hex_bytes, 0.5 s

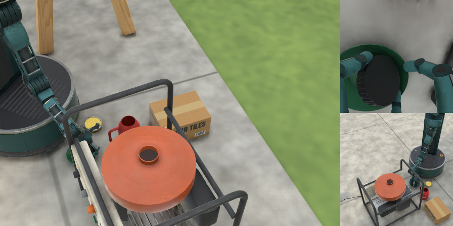R -363 1681 1191, 23 97 -8, 16 -12 -98, 71, tips 0 -55 152, 20 12 148, -47 27 152. Camera 1736, 1 76 65, 100 -1 0

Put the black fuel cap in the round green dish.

72B77F8AE800800800A398007F27FF81C81180E7E680B809
